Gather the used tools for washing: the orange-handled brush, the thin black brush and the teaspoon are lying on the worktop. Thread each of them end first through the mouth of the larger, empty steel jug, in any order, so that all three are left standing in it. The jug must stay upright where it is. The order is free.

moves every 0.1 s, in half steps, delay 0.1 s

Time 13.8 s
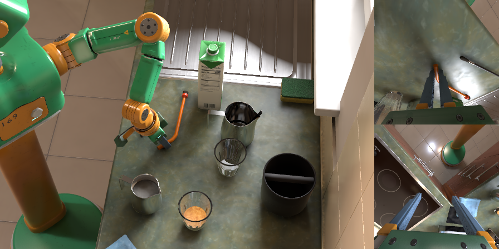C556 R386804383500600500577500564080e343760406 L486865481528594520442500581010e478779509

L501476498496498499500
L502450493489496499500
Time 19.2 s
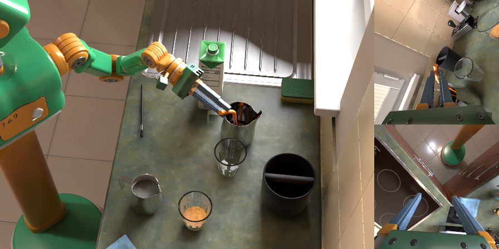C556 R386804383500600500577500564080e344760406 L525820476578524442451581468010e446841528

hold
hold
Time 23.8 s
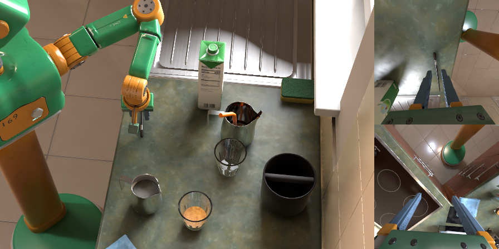C556 R386804383500600500577500564080e344760407 L468859497499595530400500496024e475784526

L500536500498498501500
L499528498
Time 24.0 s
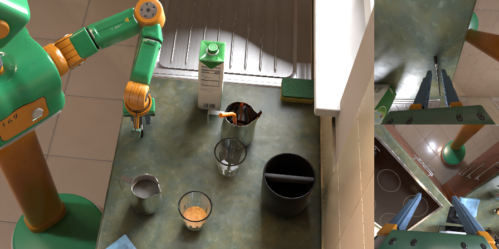C556 R386804383500600500577500564080e344760407 L469863497499595530400500496024e476784524

L498520501
hold
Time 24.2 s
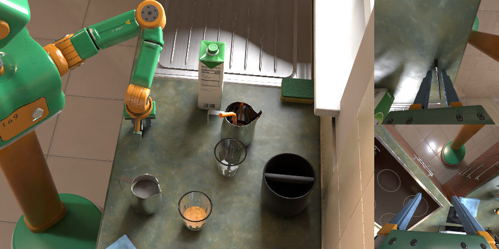C556 R386804383500600500577500564080e344760407 L469865497499595530400500496024e476784523

L498504501
hold
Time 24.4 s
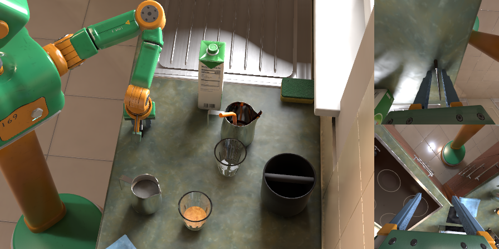C556 R386804383500600500577500564080e344760406 L468865497499596529400500496024e476784523

L498504501500500500476
hold
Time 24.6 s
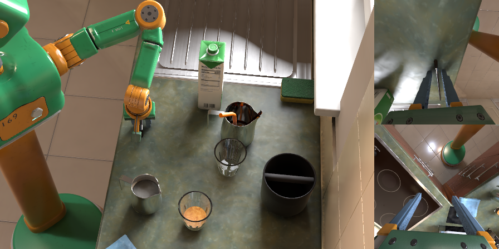C556 R386804383500600500577500564080e344760406 L468865497499596530400501496024e477784523

hold
hold
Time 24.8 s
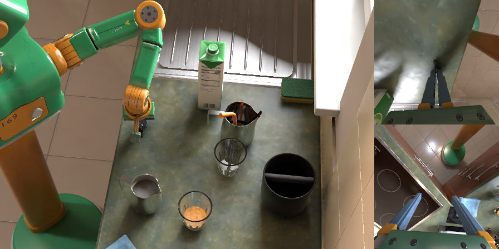C556 R386804383500600501577500564080e344760406 L468865496500595530400501496005e477784523

hold
hold
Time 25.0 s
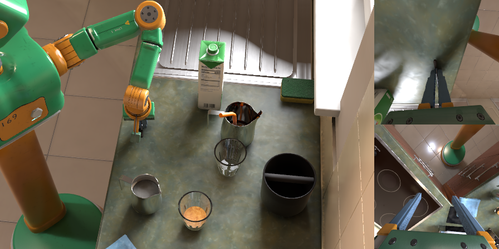C556 R386804383500600501577500564080e344760406 L468865496499595530400501496005e477784523

L506490498495496497500
L514474492489490493500
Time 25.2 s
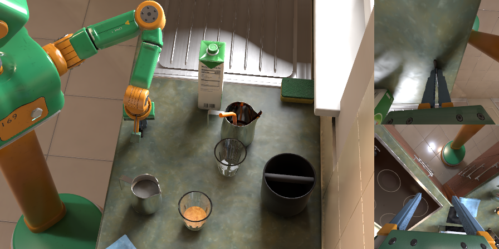C556 R386804383500600501577500564080e344760406 L469864496500596528400501494005e476784524

L525458484483486486500
L532444476480484481500
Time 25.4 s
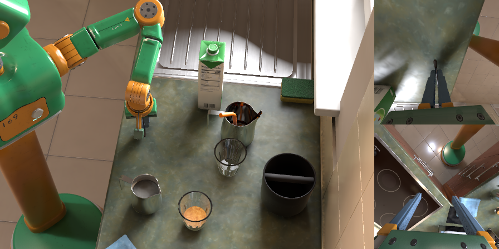C556 R387804383500600501577500564080e344760407 L472860494503598522401505489005e474787529

L543434468479482477500
L552428464479480477500
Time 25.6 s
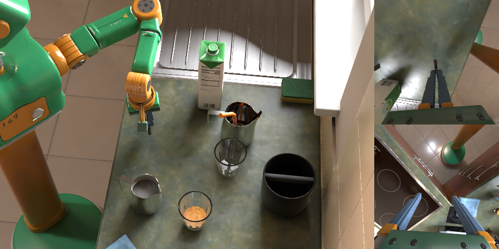C556 R386804383500600500577500564080e344760407 L476853490509599514402512481005e473789532

L557426462477480478500
L560424463476482476500
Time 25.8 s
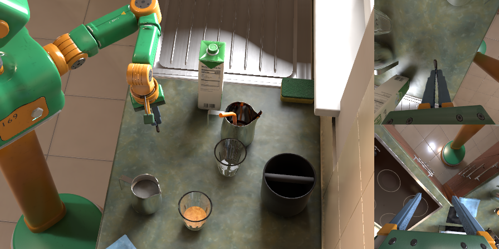C556 R386804383500600500577500564080e344760406 L483845486516598506405517472005e472788533

L561424467476482476500
L564422468476482476500
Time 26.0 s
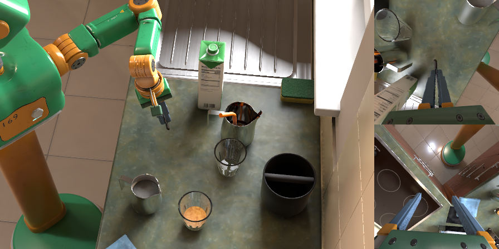C556 R386804383500600500577500564080e344760407 L490837482524597499409522464005e472786533

L563422473474482475500
L560424476474482475500
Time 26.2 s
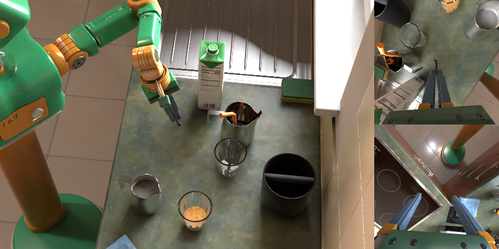C556 R386804383500600500577500564080e344760407 L497828479533594492414526456005e471784533

L557428481474482475500
L554434486475484474500
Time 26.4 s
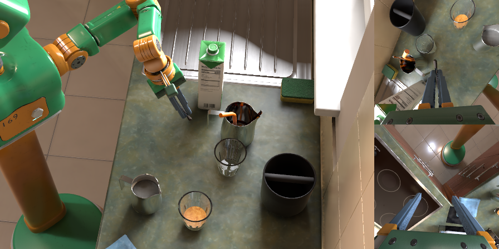C556 R386804383500600500577500564080e344760407 L503821477542590486420529448005e471782534

L550440493474484475500
L548444498474484475500
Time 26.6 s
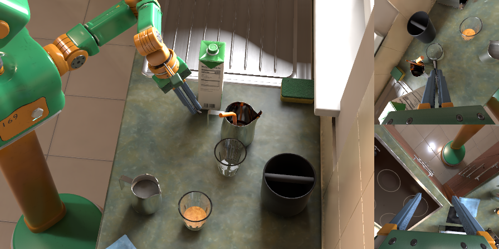C556 R386804383500600501577500564080e344760407 L509814476551584480426531440005e471783534

L543448504474484476500
L538454509474484476500
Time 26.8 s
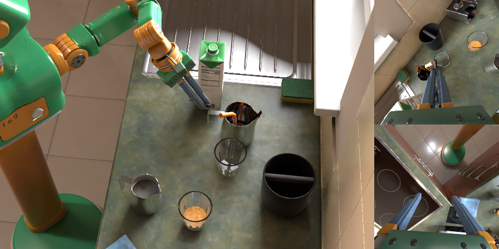C556 R386804383500600500577500564080e344760407 L514808476559577475432530433005e471786535

L531460514474484476500
L528466517476484476500
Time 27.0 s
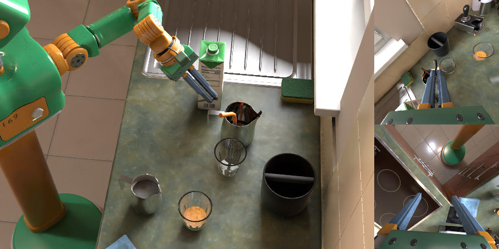C556 R386804383500600501577500564080e344760407 L518804477567569472439529426005e471792536

L525472522474486476500e498562499
L521476523474486476500e494566500
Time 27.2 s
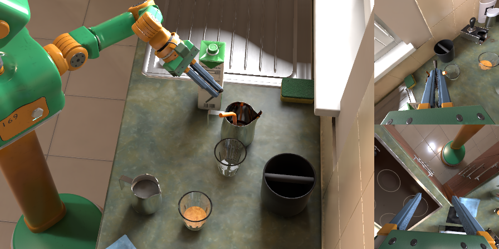C556 R386804383500600501577500564080e344760407 L521801479574560469445526421005e471799536

L518480526474484476500
L516484525474486476500
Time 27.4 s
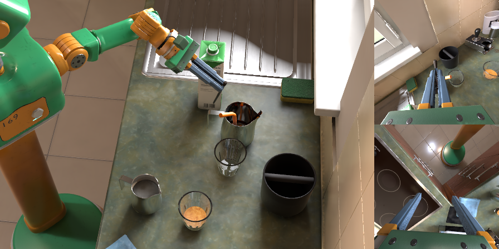C556 R386804383500600500577500564080e344760406 L523799482581549468452523415005e470807535

L514490525473486479500
L511492524473486479500
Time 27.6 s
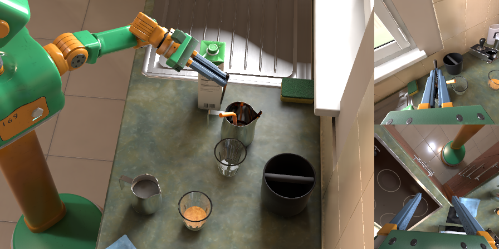C556 R386804383500600500577500564080e343760406 L525798485586539467458517411005e468815534

L509494522473486479500
L508496520473486479500
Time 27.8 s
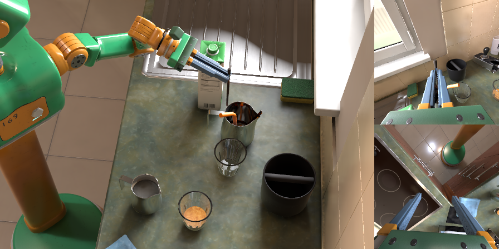C556 R386804383500600500577500564080e344760406 L526797487590528468464511407005e464823532

L508498514478488484500
L507500508484492488500
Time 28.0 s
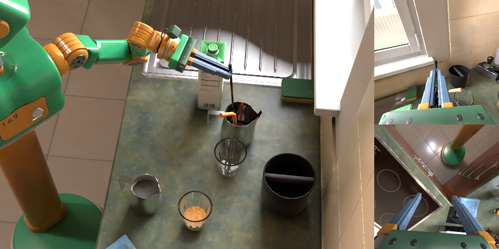C556 R386804383500600500577500564080e344760406 L527797489593520470469505405005e461829531

L504502505491496492500
hold
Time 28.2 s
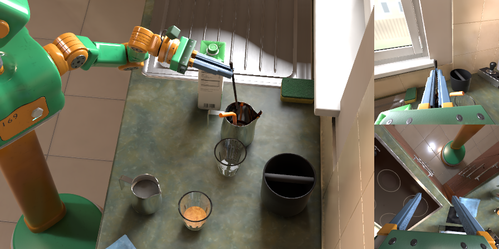C556 R386804383500600500577500564080e344760406 L528797490595515471471503404005e458831530

hold
L496520501
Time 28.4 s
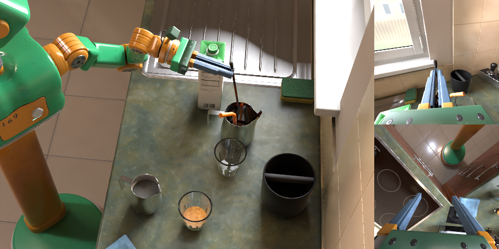C556 R386804383500600500577500564080e344760406 L528797490595515471471503404005e458831530

L494544502498500501500
L492564502
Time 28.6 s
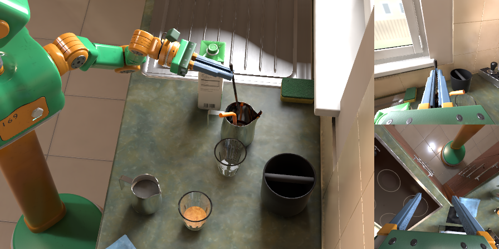C556 R386804383500600500577500564080e344760406 L528802490595515471471502404005e454835529

L492580502e422542498
L490582503e420538493
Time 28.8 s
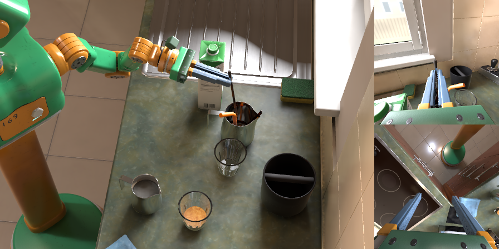C556 R386804383500600500577500564080e344760406 L527811490595515471471502404005e445840529

L490576503e426536470
L494564502e441530463
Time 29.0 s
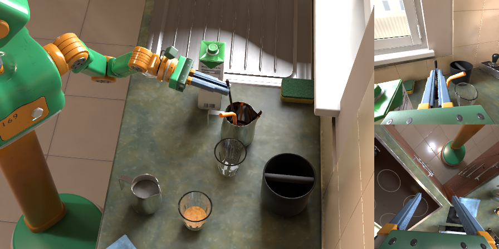C556 R386804383500600500577500564080e344760406 L526820490595515471470502405005e436844526

L496548501e458516473
L499532502e475508485
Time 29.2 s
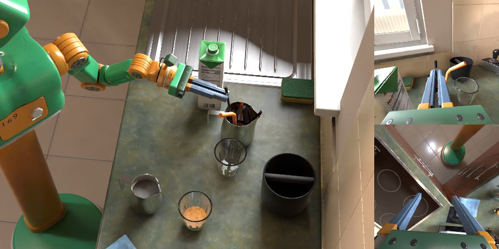C556 R386804383500600500577500564080e344760406 L526825490594515471470503405005e431846523

L499520502e486504494
Le493502498
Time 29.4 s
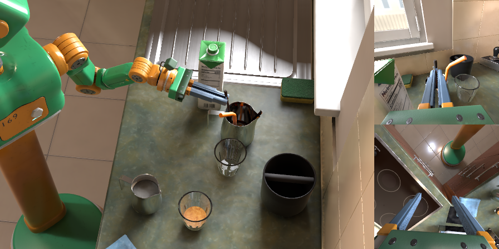C556 R386804383500600500577500564080e344760406 L526828490594515471470503405005e430847522

hold
L498500501
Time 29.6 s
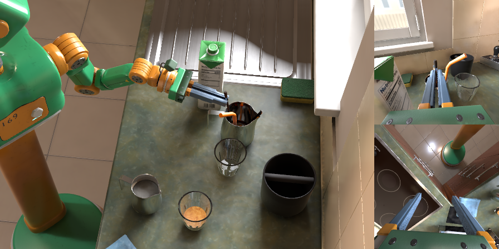C556 R386804383500600500577500564080e343760406 L526828490594516471470503405005e429847522

L498500501
L498500501500498500519
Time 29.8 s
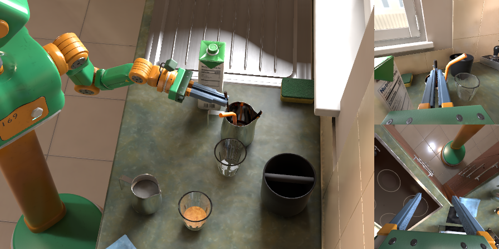C556 R386804383500600500577500564080e343760406 L526828490594516471470503405005e429847522

hold
hold
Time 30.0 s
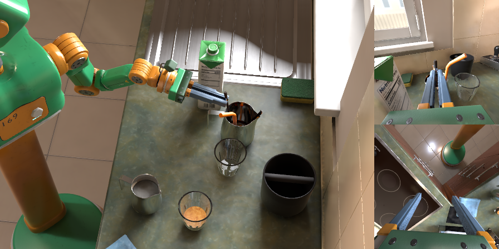C556 R386804383500600500577500564080e343760406 L526828490595516472471503404024e429847521

hold
L497498503499502498500
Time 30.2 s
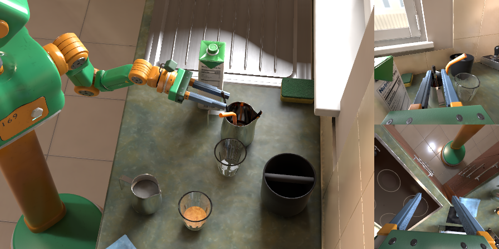C556 R386804383500600500577500564080e343760406 L526828490595516472471503404024e429847521

L489494503499510498500
L478488504502518499500e491488538
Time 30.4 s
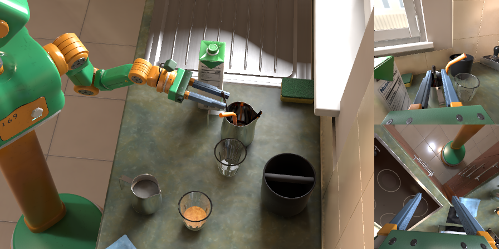C556 R386804383500600501577500564080e343760406 L525828490594515469468503405024e428846524

L467480508504526499500
L459474508504532499500
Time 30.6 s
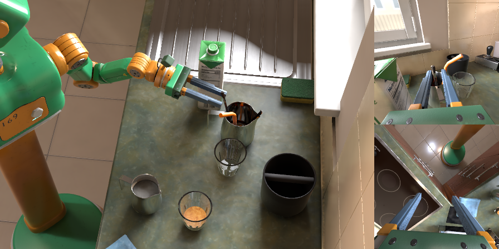C556 R386804383500600501577500564080e343760406 L522826491590516460459504409024e427843530

L454466514507534504500
L456460520511530509500
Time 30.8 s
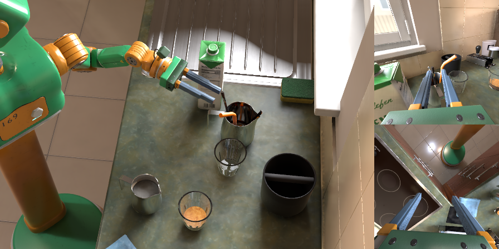C556 R386804383500600501577500564080e344760406 L517822492584518449448505415024e425836541

L467456522513522515500
L478456525517514522500e542444542
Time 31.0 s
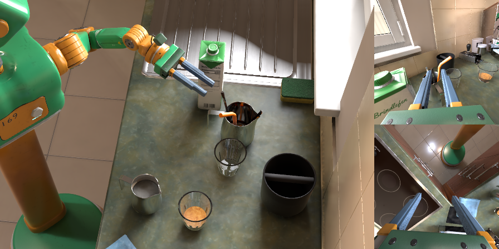C556 R386804383500600501577500564080e344760406 L513817495578526443440506420024e427827549

L488460529516504526500e557456525
L493462533514494527500e564460512
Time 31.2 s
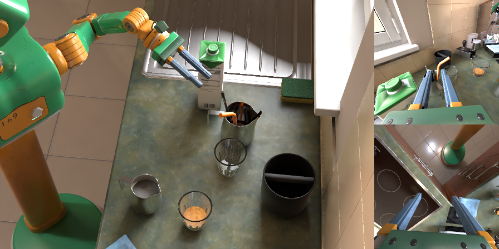C556 R386804383500600501577500564080e344760406 L511813498574537443438505422024e433822552

L493464533510490520500e552466505
L490466530506492513500e539478499
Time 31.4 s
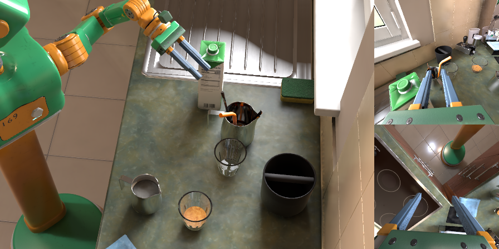C556 R386804383500600500577500564080e344760406 L511808501572546447440503420024e439818552

L491478519e522490498
L496490507500496500500e508498498
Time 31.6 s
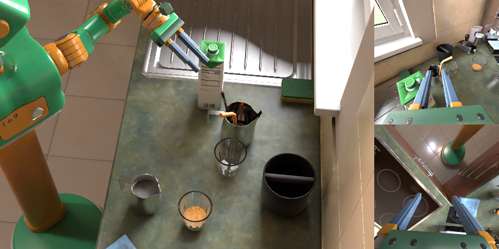C556 R386804383500600500577500564080e344760406 L510806503571548449441502419024e442817552

L499498502
hold
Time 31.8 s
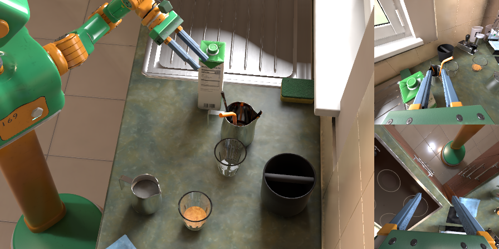C556 R386804383500600500577500564080e344760406 L510806503572548450442502419024e442817552

hold
hold
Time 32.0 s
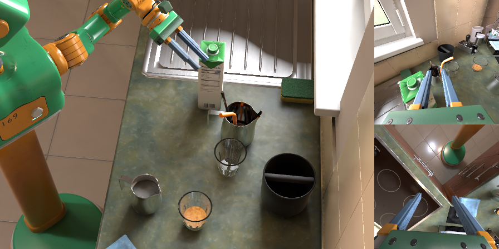C556 R386804383500600500577500564080e344760406 L510806503572548450442502419024e442817552

hold
hold
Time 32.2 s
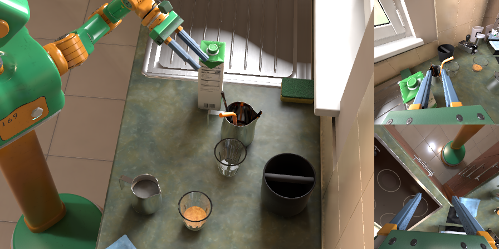C556 R386804383500600500577500564080e344760406 L510806504572548450442502419024e442817552

hold
hold
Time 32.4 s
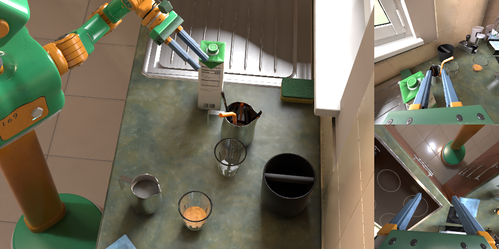C556 R386804383500600500577500564080e344760406 L510806504572548450442502419024e442817552

hold
hold
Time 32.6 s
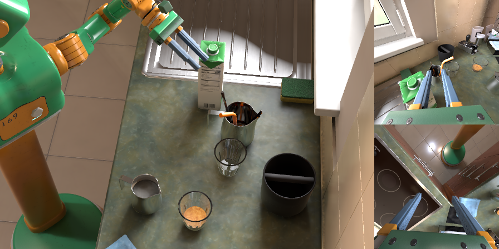C556 R386804383500600500577500564080e344760406 L510806504572548450442502419024e442817552

hold
hold
